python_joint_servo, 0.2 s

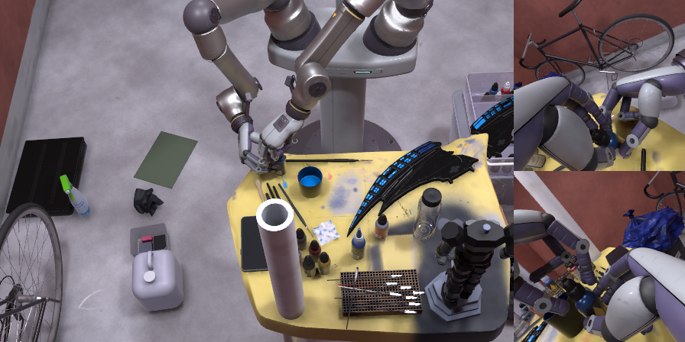R joints 11 52 134 -39 -74 58, 548 -123 49, 30 92 -25, 95 -30 5, 23, tips 17 30 137, 24 70 138, 6 69 138, -11 28 71. L joints -34 49 98 -42 11 22, 546 -116 93, 0 1 -100, -68 73 0, 32, tips 17 -27 137, 25 -76 137, 6 -76 138, -11 -31 88. Camera 1478 159 1423, -53 -20 -82, -19 98 -11
right.servo_j([0.190, 0.902, 2.332, -0.685, -1.286, 1.005])
right.gripper.move(0.023)
right.move_thumb(0.017, 0.030, 0.137)
right.move_index(0.024, 0.070, 0.138)
right.move_middle(0.006, 0.069, 0.138)
right.move_ring(-0.011, 0.028, 0.071)
left.servo_j([-0.601, 0.850, 1.719, -0.729, 0.186, 0.392])
left.gripper.move(0.032)
left.move_thumb(0.017, -0.027, 0.137)
left.move_index(0.025, -0.076, 0.137)
left.move_middle(0.006, -0.076, 0.138)
left.move_ring(-0.011, -0.031, 0.088)

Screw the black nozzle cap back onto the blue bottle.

right.servo_j([0.190, 0.904, 2.331, -0.684, -1.287, 1.003])
right.gripper.move(0.009)
right.move_thumb(0.018, 0.069, 0.120)
right.move_index(0.022, 0.047, 0.130)
right.move_middle(0.005, 0.050, 0.128)
right.move_ring(-0.011, 0.028, 0.070)
left.servo_j([-0.569, 0.836, 1.793, -1.129, 0.143, 0.804])
left.move_middle(0.005, -0.076, 0.138)
